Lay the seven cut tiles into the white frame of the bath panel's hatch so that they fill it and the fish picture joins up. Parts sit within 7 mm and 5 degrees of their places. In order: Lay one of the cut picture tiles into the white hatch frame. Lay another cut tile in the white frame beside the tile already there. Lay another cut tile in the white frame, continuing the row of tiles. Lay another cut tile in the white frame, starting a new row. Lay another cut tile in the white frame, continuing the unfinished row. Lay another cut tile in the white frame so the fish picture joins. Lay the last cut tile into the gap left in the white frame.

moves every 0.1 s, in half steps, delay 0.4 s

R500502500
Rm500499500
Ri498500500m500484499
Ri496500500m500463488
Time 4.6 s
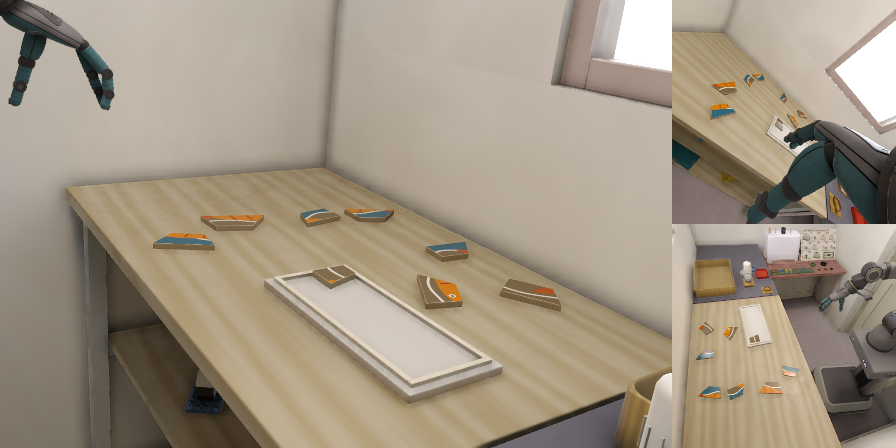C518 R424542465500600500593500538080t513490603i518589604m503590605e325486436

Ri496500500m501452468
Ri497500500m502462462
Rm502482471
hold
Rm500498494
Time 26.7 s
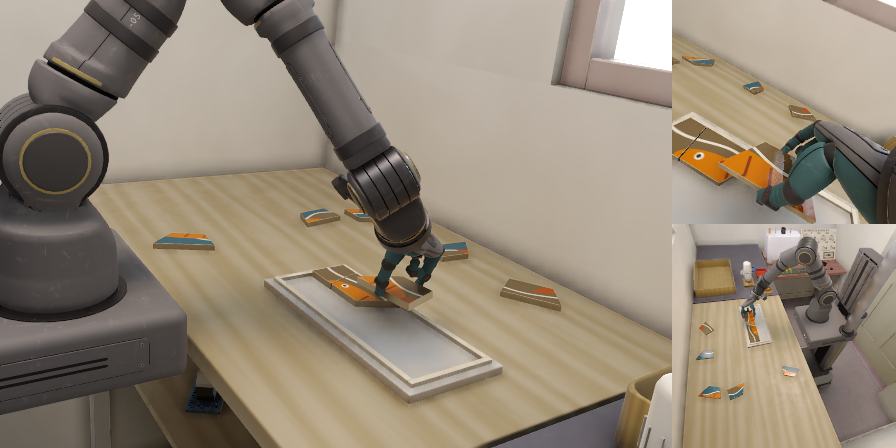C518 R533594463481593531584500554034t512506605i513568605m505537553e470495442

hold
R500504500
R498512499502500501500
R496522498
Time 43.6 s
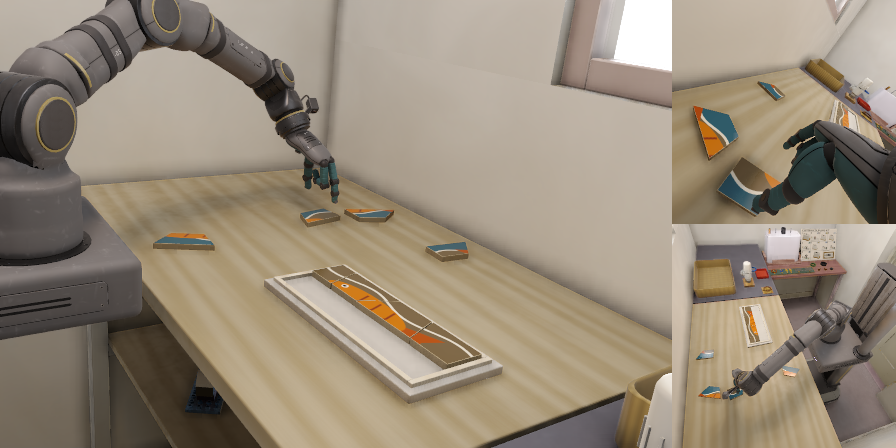C518 R504594566515597517565503424046t513499605i513579606m505537562e436521516

R501504498
hold
hold
hold
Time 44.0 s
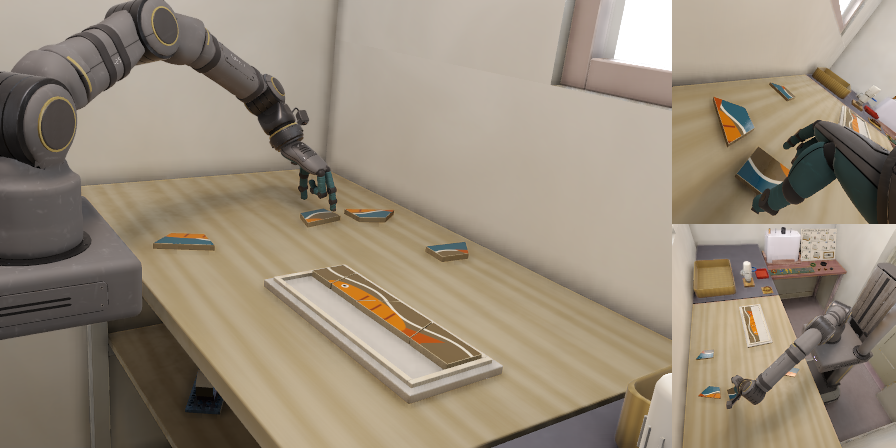C518 R503599569518597516568500427046t513499605i513579606m505537562e435525518

R501516498t500503500i500496500
R503530497
R503538497
R503532497t500503500i500497500
R501522498i500496500
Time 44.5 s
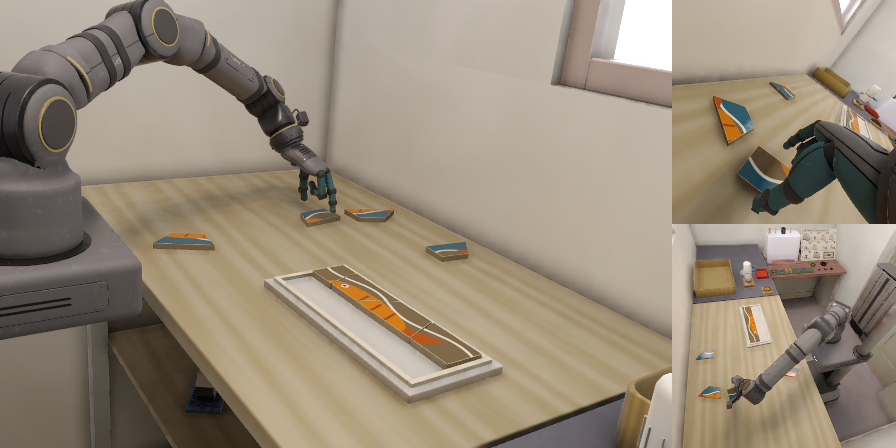C518 R503600569518597516568500427046t513499605i513579606m505537562e435525518

Rt500503500
Ri500496500
Rt500502500i500497500
Rt500502500i500496500
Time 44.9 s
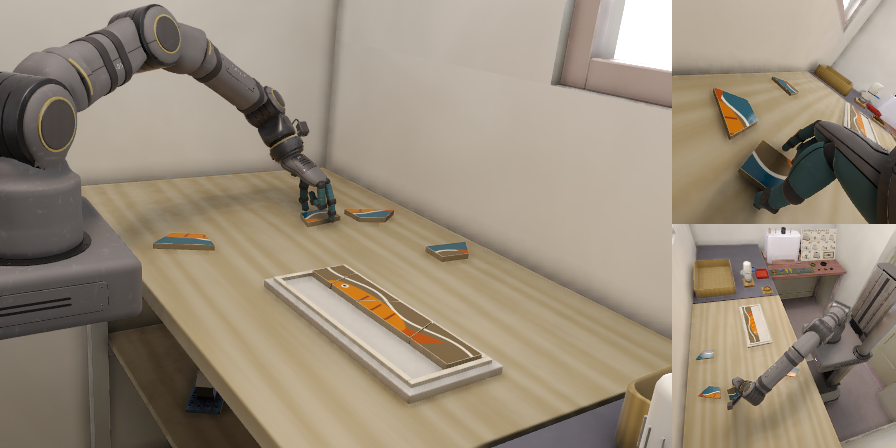C518 R503604568518597516568500427041t513502605i513575606m505537562e435528519

Rt500502500i500496500
Rt500502500i500496500
Rt500503500i500495500
Ri500495500
Rt500501500i500497500
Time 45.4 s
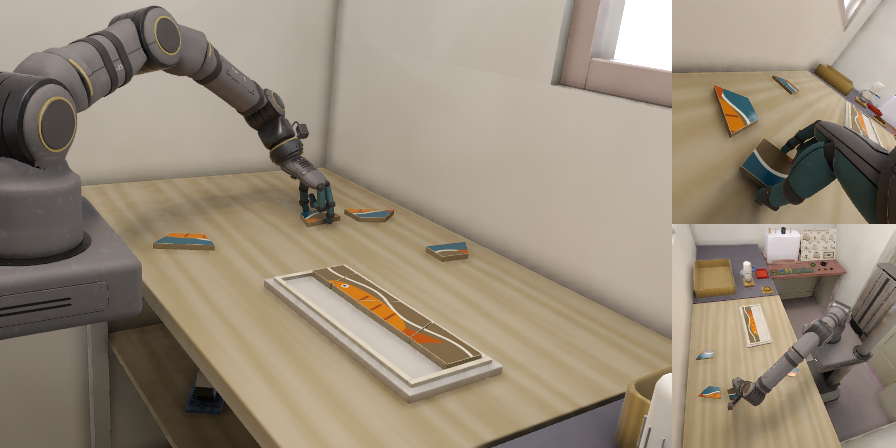C518 R503606568518597516568500427034t513506605i513569606m505537562e435529519

Rt501507500i501492499m500500498
Rt501513499i501488498m500500497
Rt501514499i501487498
Rt500515498i501486497m500500497
Rm500500497
hold
Rt501515499m500500497
hold
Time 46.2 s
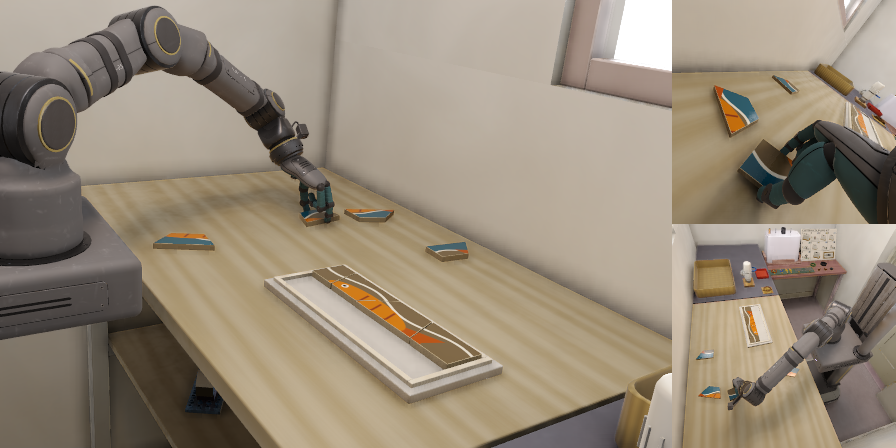C518 R503606568518597516568500427030t513508605i513565606m505537559e435529519

hold
R500486500m500500498
R501470498
R502448496500498500500
R503434493500494500500
R512434477500484500500m500501499
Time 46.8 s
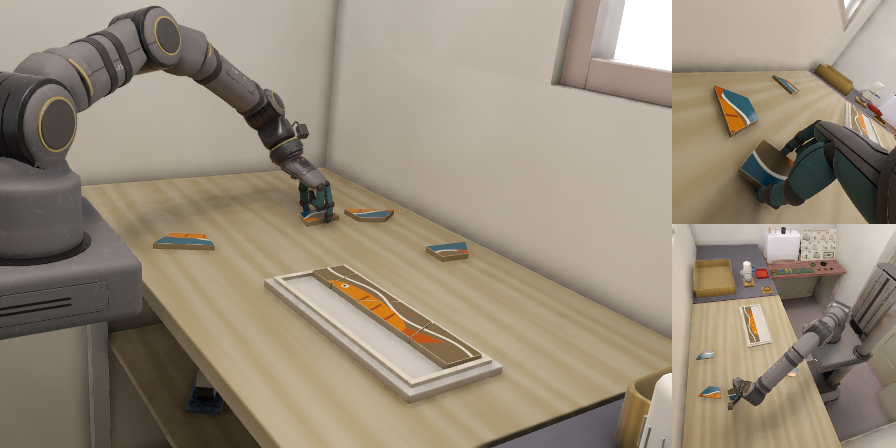C518 R503606568518597516568500427030t512507605i513564605m505537555e435529519

R523446455497470501500
R540466417497446501500e499396433
R549484384495428502500e505388413
R549496354493416501500
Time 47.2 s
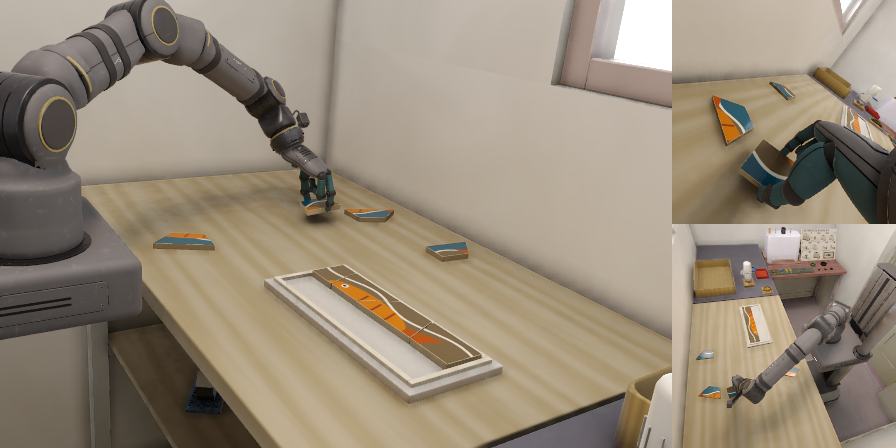C518 R503598568518597517569500428030t512507605i513564605m506537554e435524517

R539502336493414501500
R524504329493418501500
R511504325494422500500
R493504327496426500500
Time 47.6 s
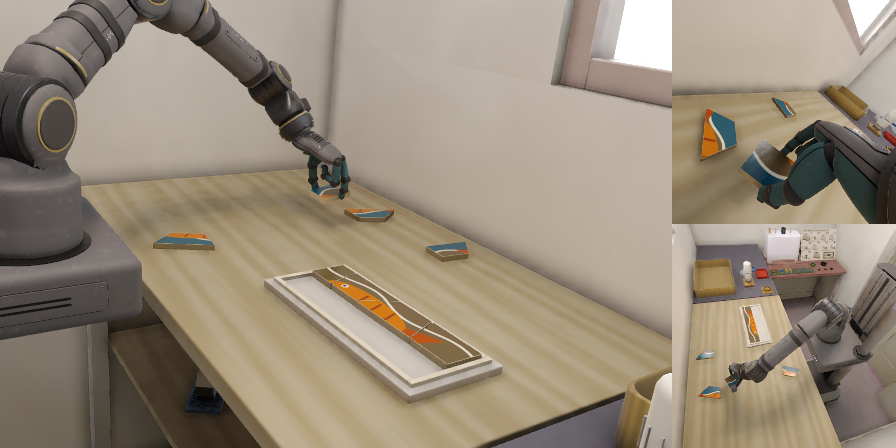C518 R509591557513597519585499448031t512507605i513564605m505538553e434508508

R481504328496428500500
R469506332496432500500
R461510337496436498500
R457516357496444498500
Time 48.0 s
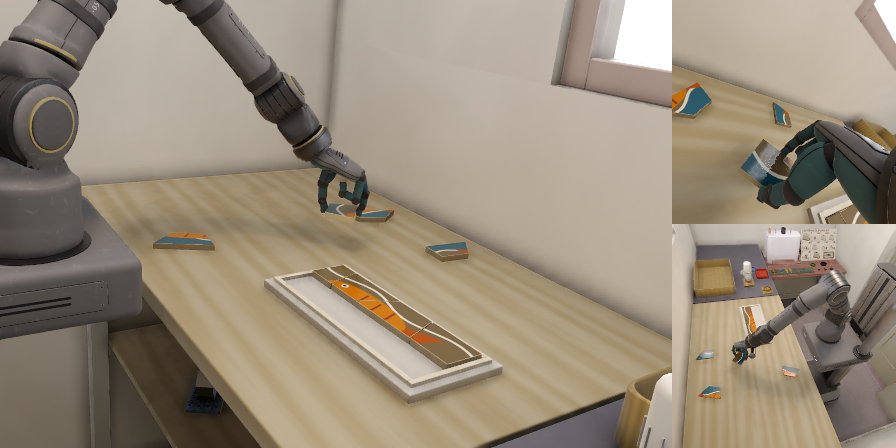C518 R514591529503598519600498494031t512507605i513564605m505538553e435494491

R460522382498452499500
R472528421498468499500
R483530452500480500500
R494528478
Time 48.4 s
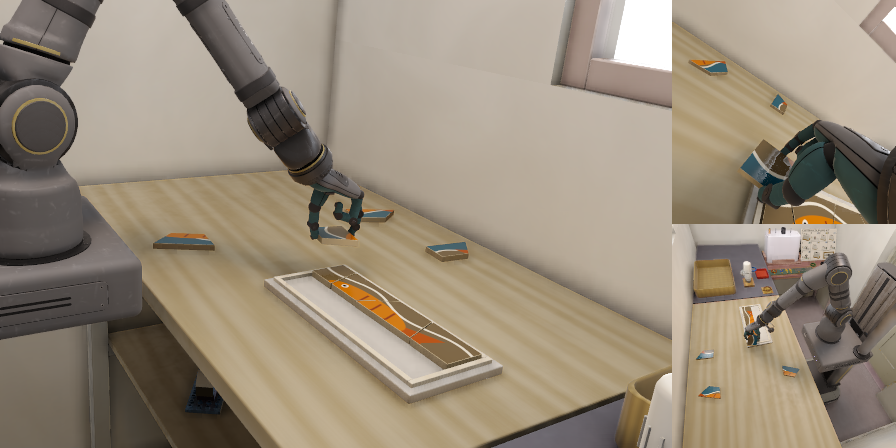C518 R511591503498599516595497530031t512507605i513564605m505538553e436488475

R499522491
hold
hold
hold
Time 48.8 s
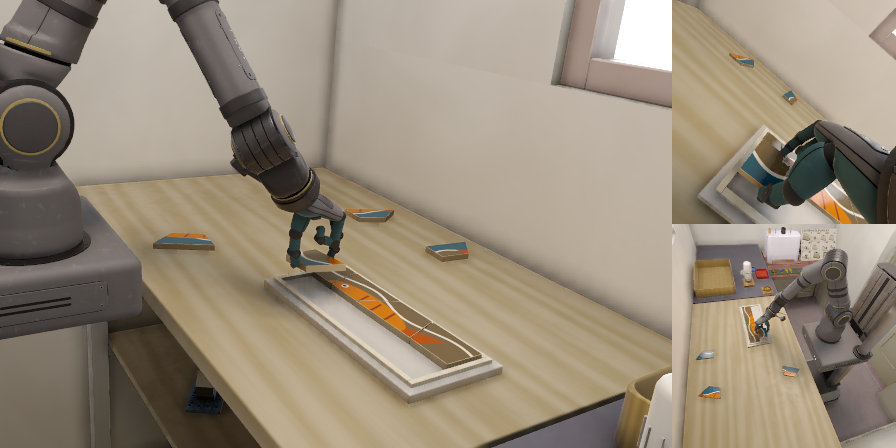C518 R504595484495599514584497554031t512507605i513564605m505538553e439488471

hold
R499510502497500501500e504506512
R499518502e509508515
R499522502e512510513
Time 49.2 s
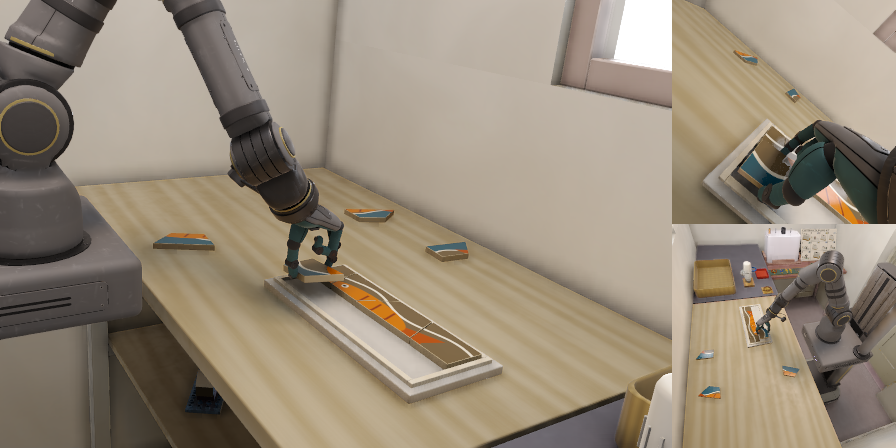C518 R503597483495599514583497556031t512507605i513564605m505538553e441490472

R500516500
R500510500
R501506503501500498500
R499506502504500495500
R498506499508500490500
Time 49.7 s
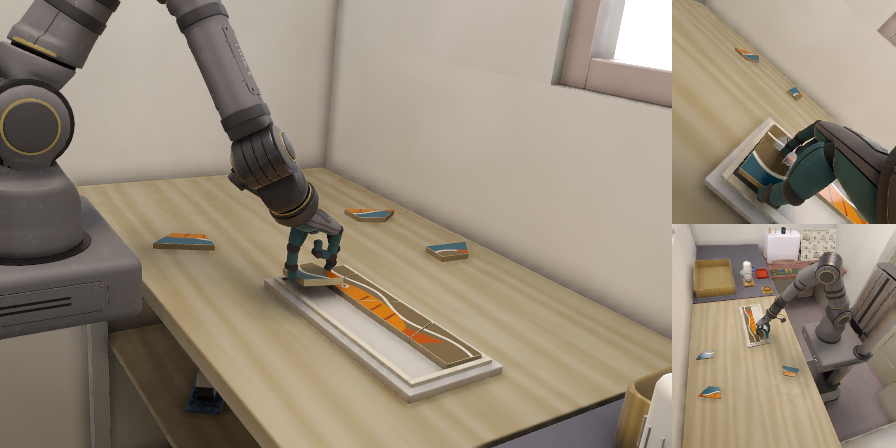C518 R503599483494599513583498556031t512507605i513564605m505538553e443491474

R496504498508500490500
hold
hold
hold
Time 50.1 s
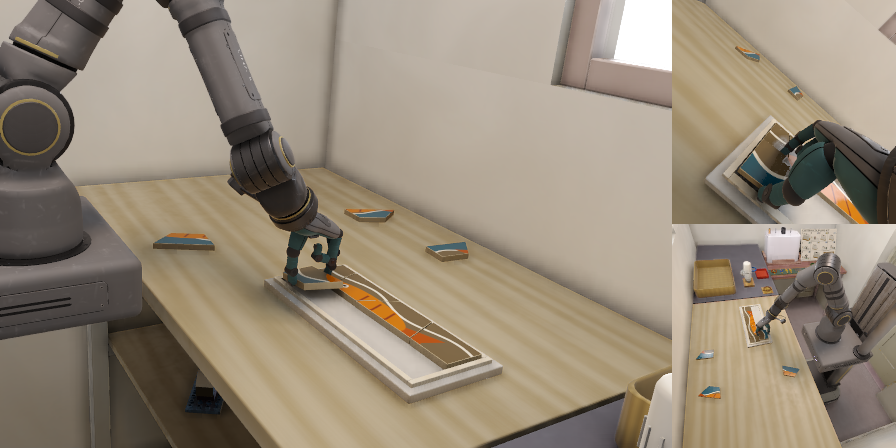C518 R503600483495599514583497556031t512507605i513564605m505538553e444492474

hold
Rt500508500i501493499
Rt501500500i500499500
Rt500499500i500501500
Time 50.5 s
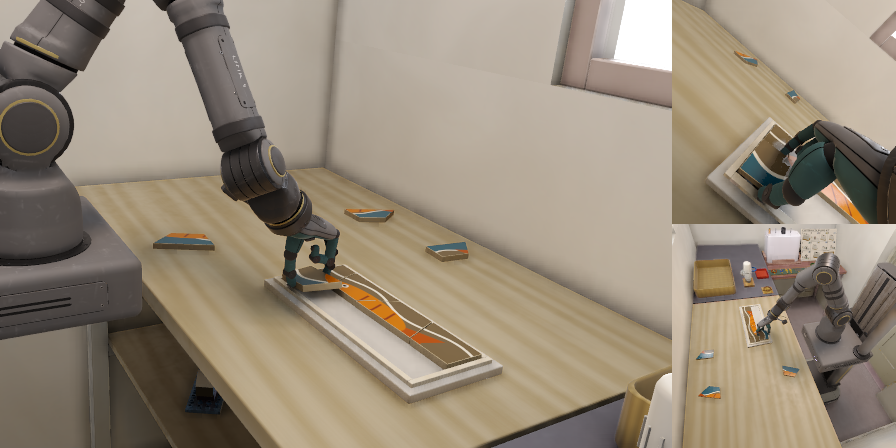C518 R503600483499599517583491556031t512507605i513564605m505538553e444492474

Rt500499500i500502500
Rt500498500i500502500
Rt500497500i500503500
Rt500492500i500511500m500499504
Rt500492500i500512500m500500505
Rt500495500i500510500m500500505
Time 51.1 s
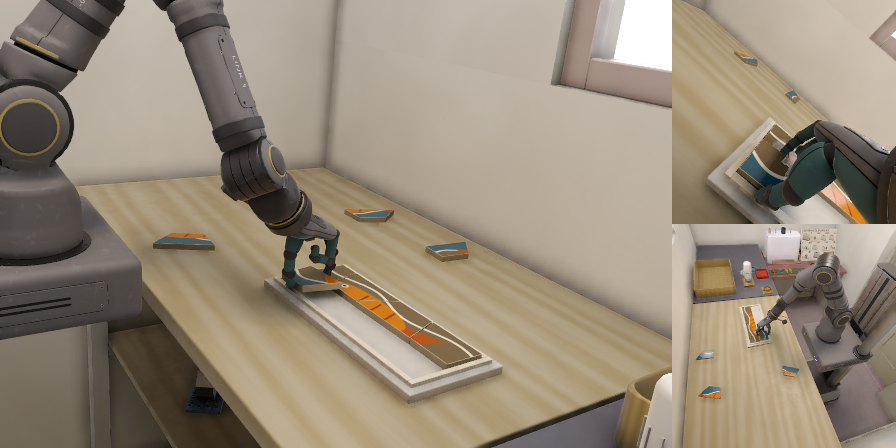C518 R503600483499599517583491556034t513505605i513566605m505538553e444492474

Rt500499500m500500505
R501498498t500501500m500500504
R501490498m500499504
R497476501500498500500t500501500
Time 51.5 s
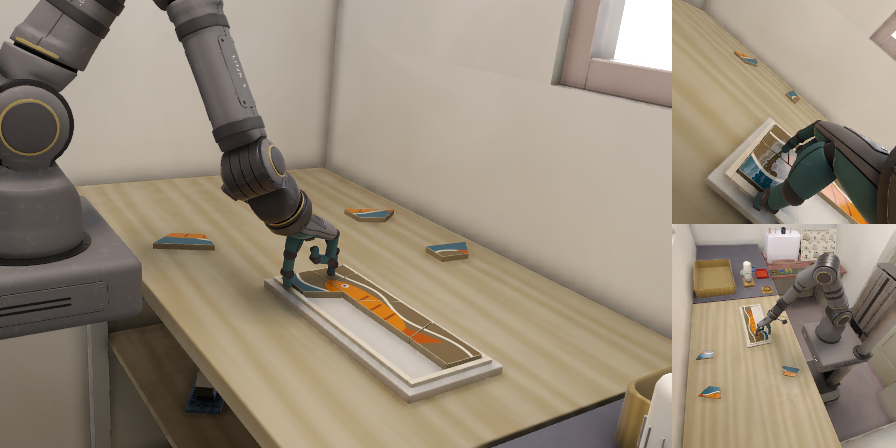C518 R503600483499599517583491556044t513499605i512575606m505537556e444492474

R493462506500494500500
R479458520505486504500
R459462533507472509500
R430474556512454518500
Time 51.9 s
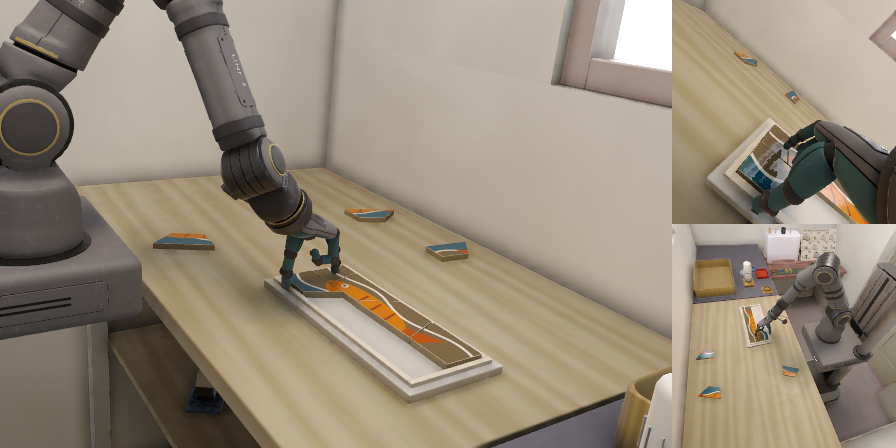C518 R503600483499599517583491556047t513498605i512579605m505537561e444491474

R401488578514434525500
R378498597515422532500
R365504609514414536500
R362506612510412539500
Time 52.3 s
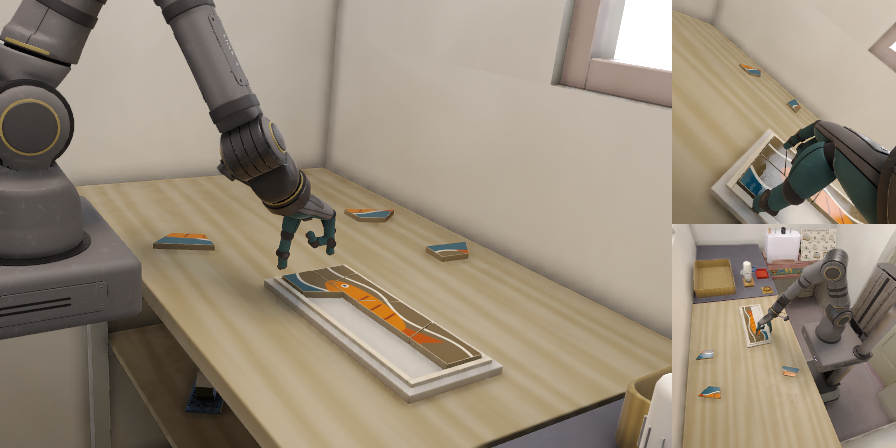C518 R500593486496598519579491561046t513499605i512580605m505536562e438488470

R361508614507412542500
R370514607501418539500
R385524596499428534500
R412534572498446525500
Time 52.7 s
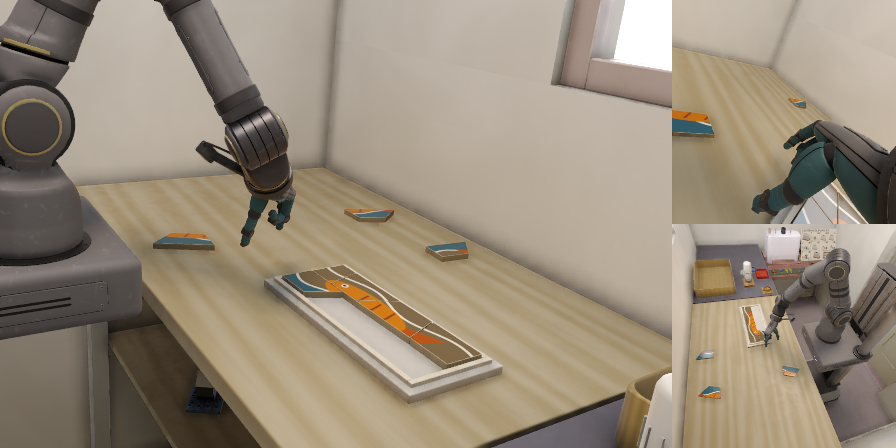C518 R481591501473594520549496587046t513499605i512580605m505536562e436488472

R444540546498466516500
R469538524499482508500
R487532510
R497524503
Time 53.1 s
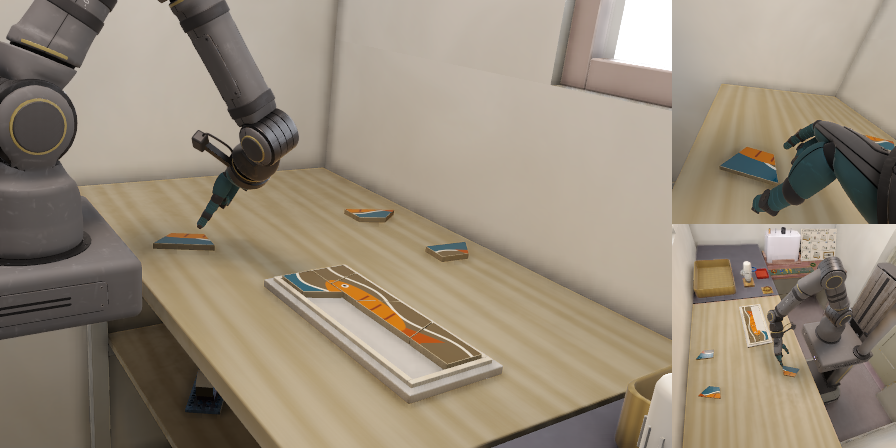C518 R458593518447585502503500600046t513499605i512580605m505536562e440492482

hold
hold
hold
hold
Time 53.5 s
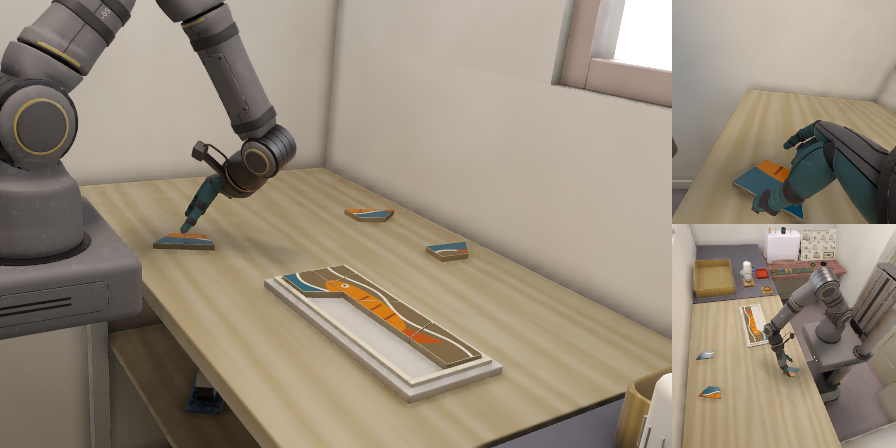C518 R451598524442581492487501599046t513499605i512580605m505536562e443497489

R501516498t500504500i500496500
R501530498
R501536498t500504500i500496500
R501532498t500503500i500496500
R501522498t500503500i500496500
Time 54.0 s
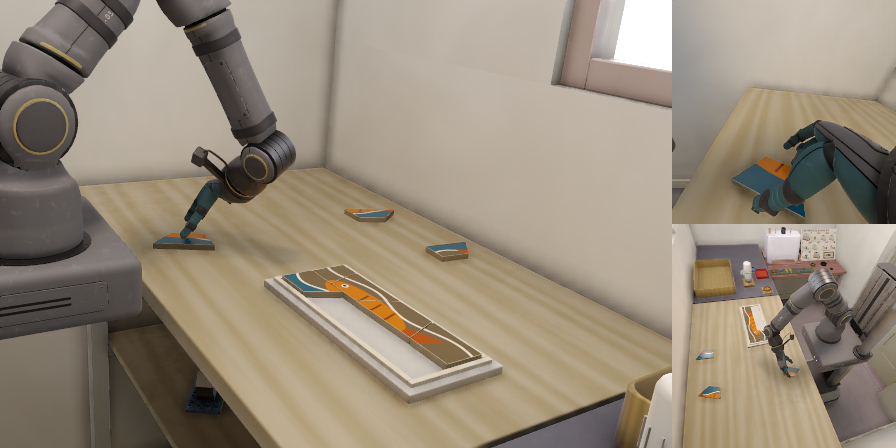C518 R451600524442581492487500599046t513499605i512580605m505536562e444498490

Rt500503500i500496500
Rt500503500i500496500
R502502501t500503500i500495500
Rt500503500
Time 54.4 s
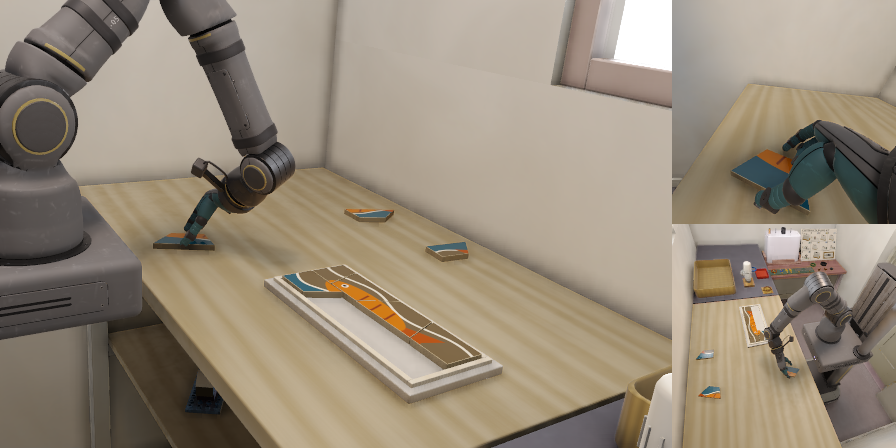C518 R451604524442581492487500599040t513503605i513576605m505536562e447501492

Rt500503500i500495500
R500502500t500503500i500495500
Rt500499500i500499500
Rt500505500i500495500m500500499
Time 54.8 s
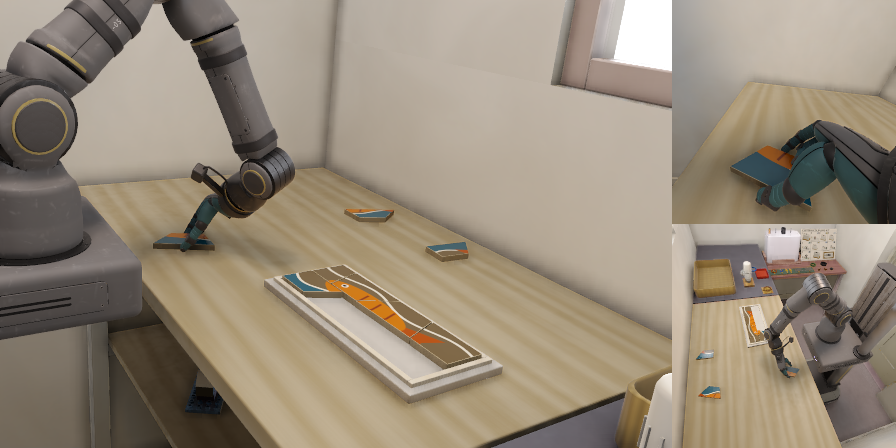C518 R451606524442581492487500599034t513506605i513570605m505536562e447502492

Rt501511499i501490498m500500497
Rt501515499i502487498
Rm500500497
R500494500t501515498i502486498m500500497
R500480500i501486498
R503460499m500500497
R506440496500502500500
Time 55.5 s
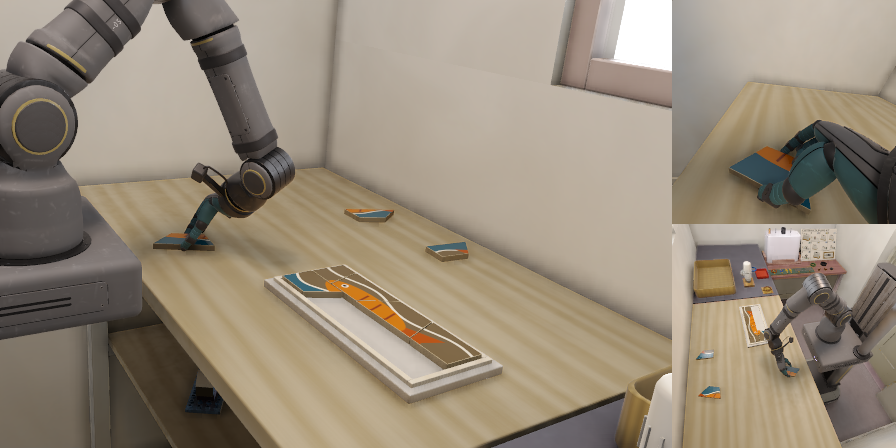C518 R451606524442581492487500599030t513509605i513566605m505536560e447502492

R518434483500508500500
R535438467500518500500m500500498
R562456443499530497500
R586476421497542497500
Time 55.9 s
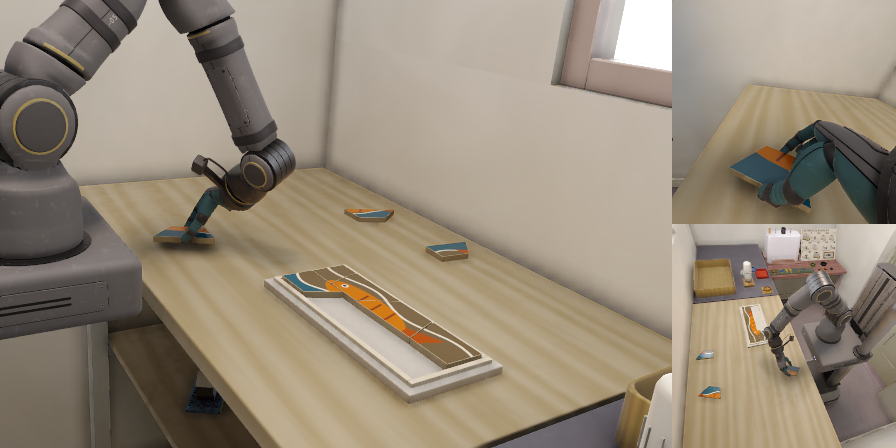C518 R451602524442581492487500599029t513509604i513566605m506536556e446500491

R604492404498552495500m500501498
R613500393496558494500
R616502390496560494500e530508473
R619502389494558493500
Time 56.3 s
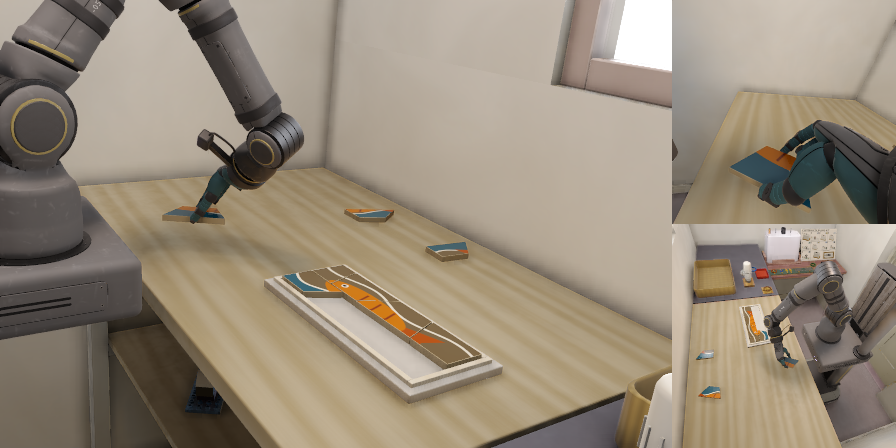C518 R458592518442582499499500600029t513509604i513566605m506536554e441494484

R619502389494558493500
R619504389493560495500
R616504390493560495500
R615504392493560495500
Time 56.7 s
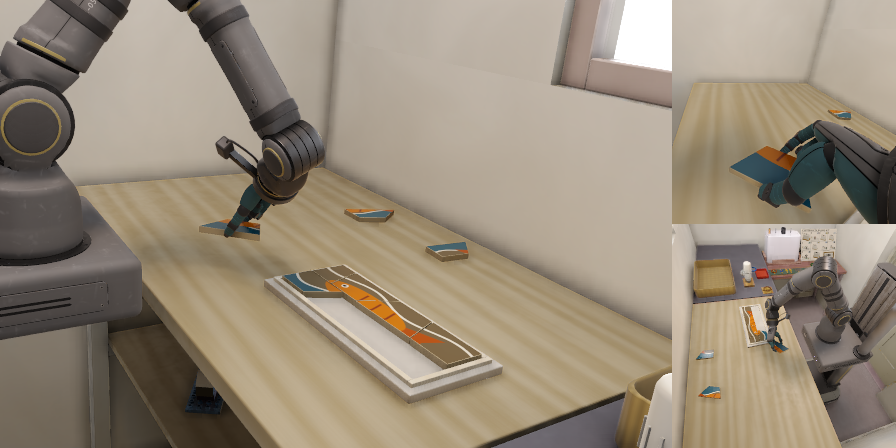C518 R477591501447583516532502595030t513509604i513566605m506537553e445493478

R607508401493554495500
R594516413493548497500
R571524436494536498500
R546528461496524498500
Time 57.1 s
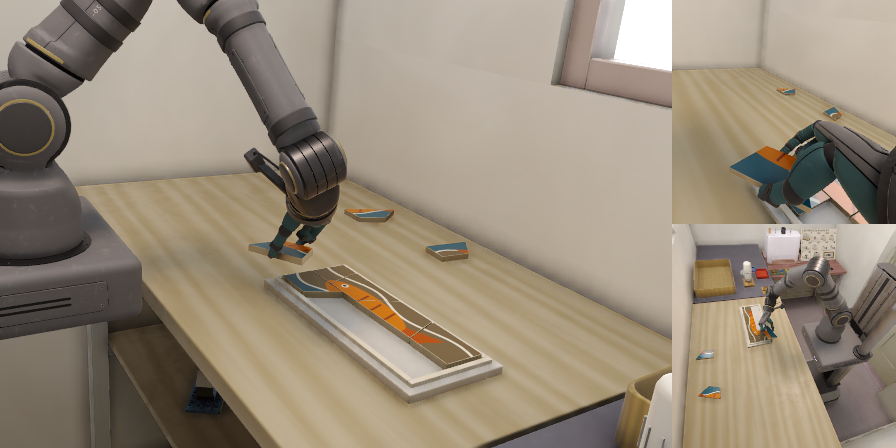C518 R497591483458586530562504578030t513509604i513566605m506537553e452497474

R524528479
R509524493
R503518499
hold
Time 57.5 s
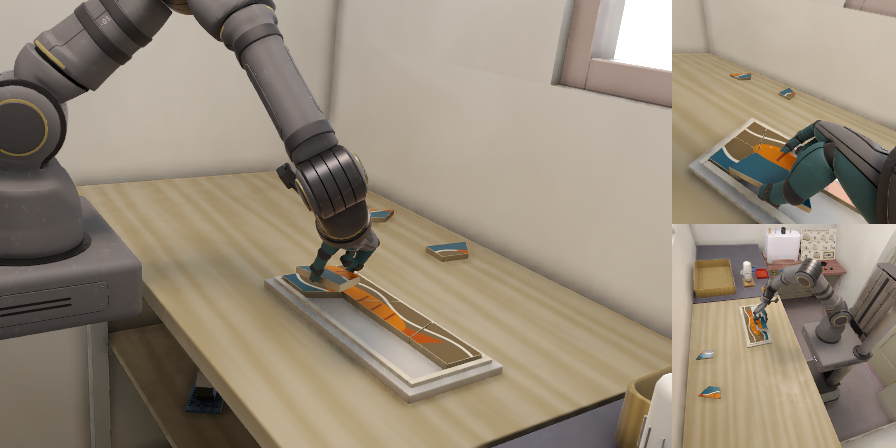C518 R512594469468587537581505559030t513509604i513566605m506537553e459502470

hold
hold
R499508502501502498500
R499516502
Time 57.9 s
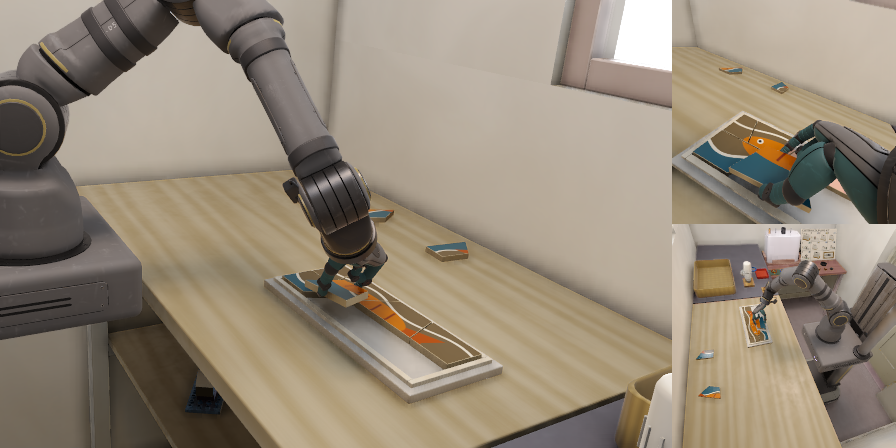C518 R514597467469588537583505556030t513509604i513566605m506537553e462505469

R497518501
R498516499
R499510502
R501506503501500498500
R499504502506500491500
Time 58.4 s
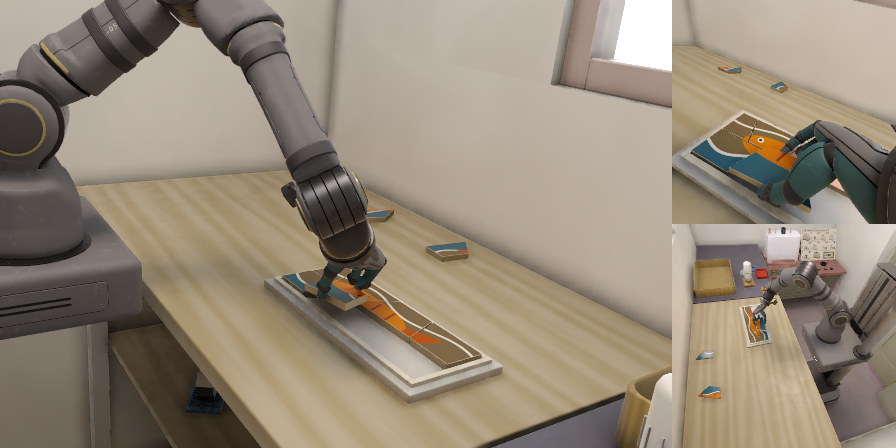C518 R514599467470588538583504556030t513509604i513566605m506537553e463505469

R496506498511498483500
R496506498511498483500
hold
hold
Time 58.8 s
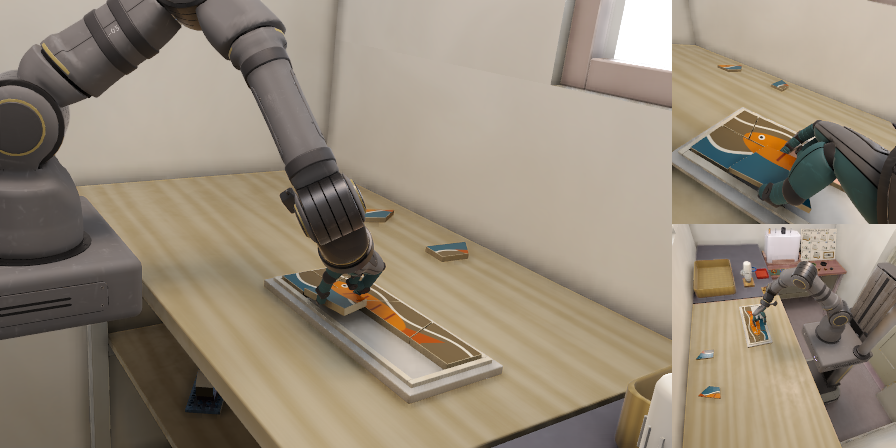C518 R514600467471588538583504556030t513509604i513566605m506537553e463506469

hold
hold
Rt501507499i501492499
Rt501500500i500499500
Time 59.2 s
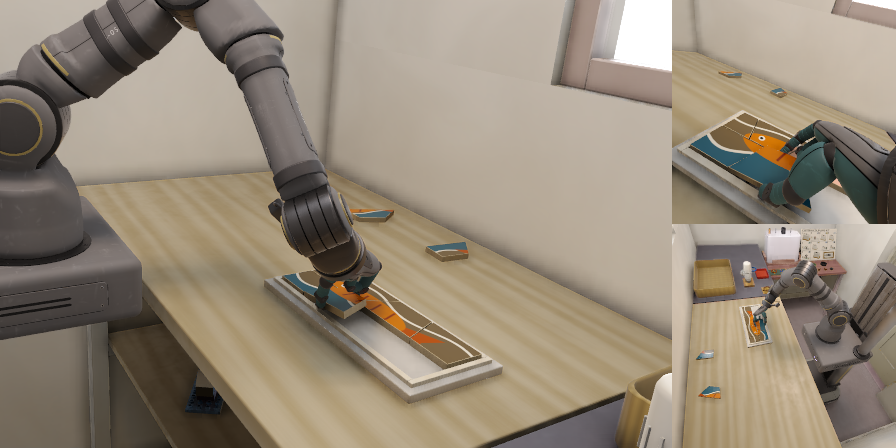C518 R513601467478588542583494556030t513509604i513566605m506537553e464506466

Rt500499500i500501500
Rt500499500i500502500
Rt500498500i500502500
Rt500498500i500503500
Rt500493500i500509500m500499504
Rt500492500i500511500m500500505
Rm500500505
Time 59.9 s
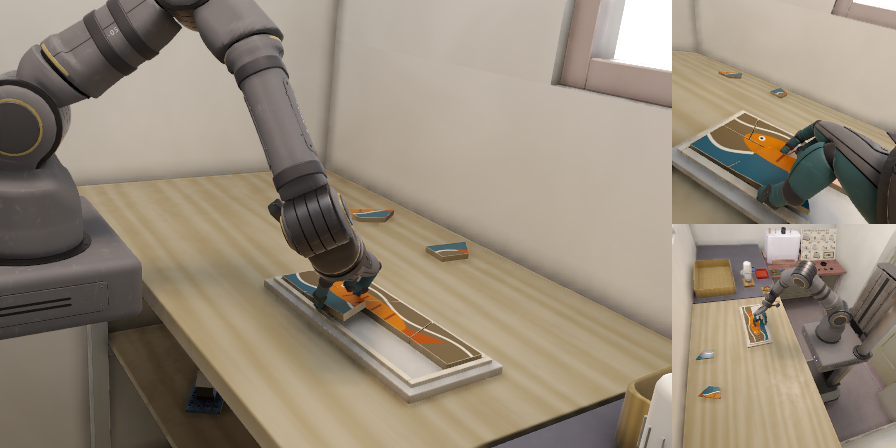C518 R513601467478588542583494556033t513507604i513568605m506537553e464506466

Rt500497500m500500505
Rm500500505
hold
R500498500
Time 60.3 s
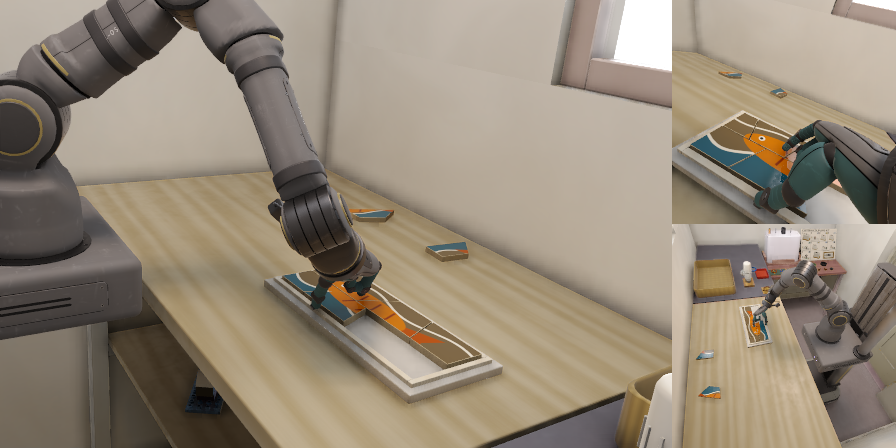C518 R513601467478588542583494556041t513502604i513575606m506537555e464506466

R500488500
R500476504
R501462513498496499500
R505456536493490495500
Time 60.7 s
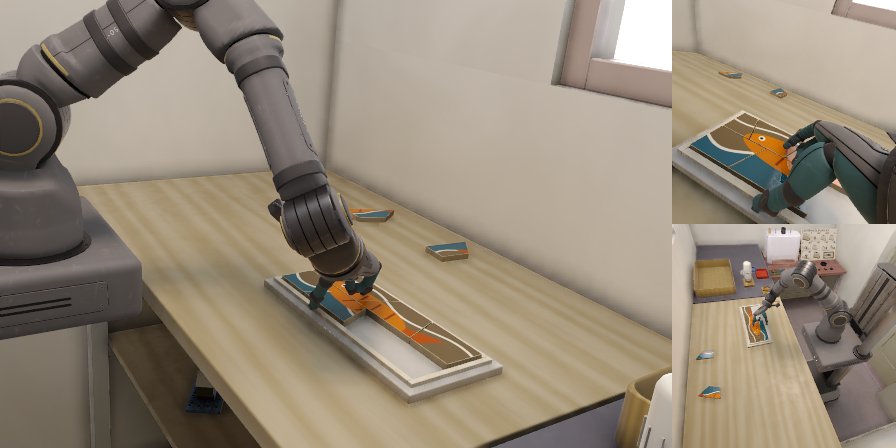C518 R513601467478588542583494556047t513499604i513580605m506537561e464506466

R510460571486480492500
R513472611480468485500
R518484646476458479500
R521494666474452474500
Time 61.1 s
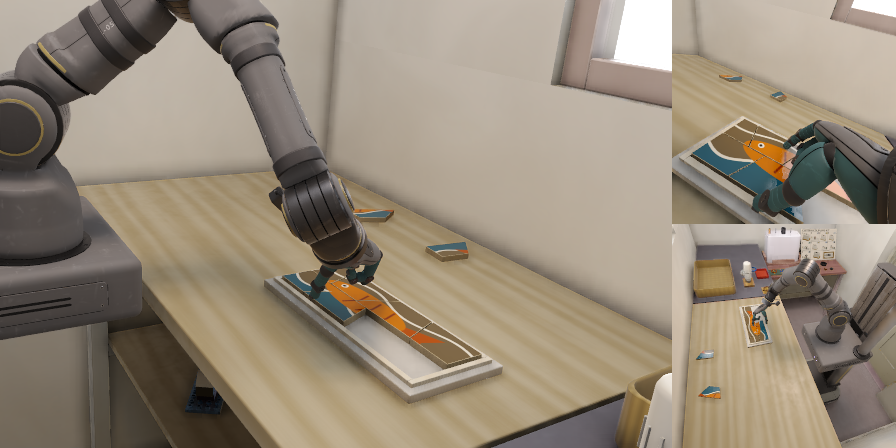C518 R514596469478588542582494557047t513499604i513580605m506537562e462504467

R522498675473450472500
R520500679476448469500
R517500680478448465500
R518500678480448464500
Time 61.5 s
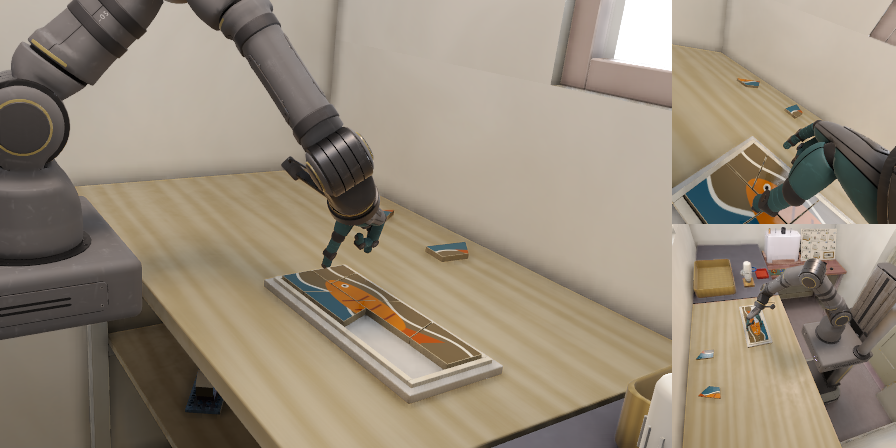C518 R516591487479594527569495572047t513499604i513580605m506537562e455499474

R516502677483448463500
R517502675487448462500
R515502675490448461500
R517504671494448461500
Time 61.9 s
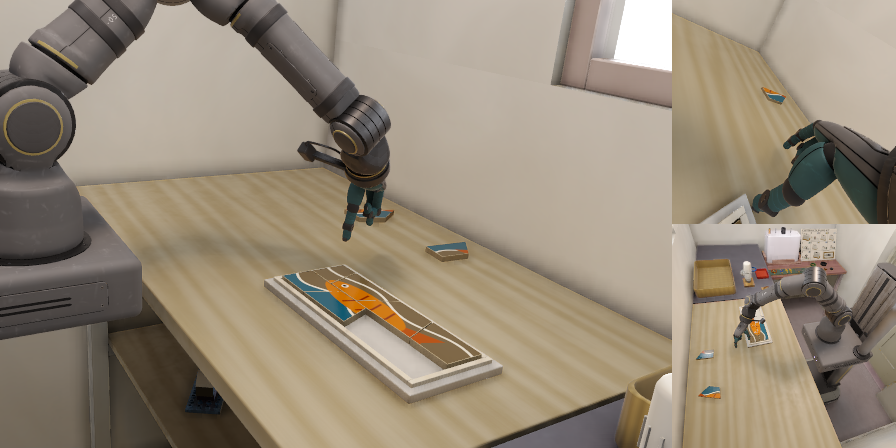C518 R520591516491599508544497590047t513499604i513580605m506537562e452501484

R518506669497448460500
R516514656501452461500
R514524635503458467500
R511534600503468476500
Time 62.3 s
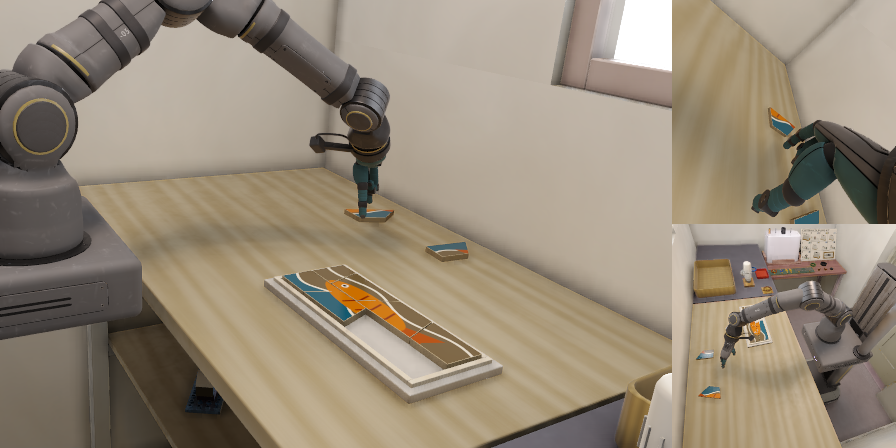C518 R524591545512599499514499599047t513499604i513580605m506537562e452508496

R509540562502480484500
R507540531
R504534510502496496500
R502524501
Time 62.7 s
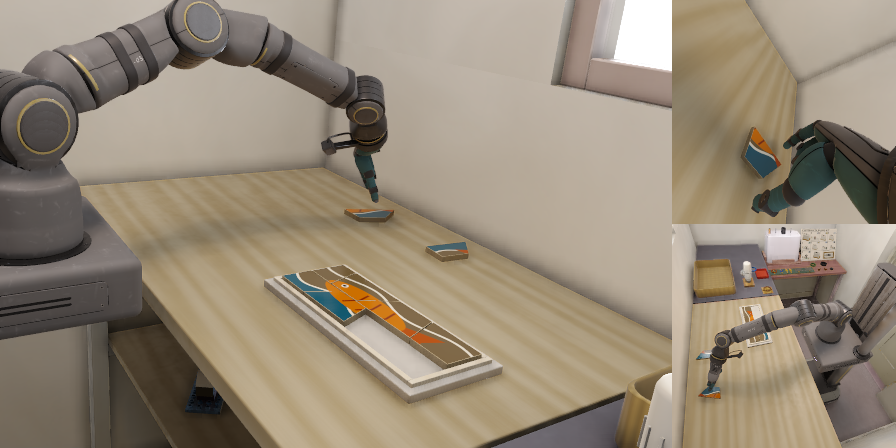C518 R527593572532595504486500599047t513499604i513580605m506537562e454523505

hold
hold
hold
hold
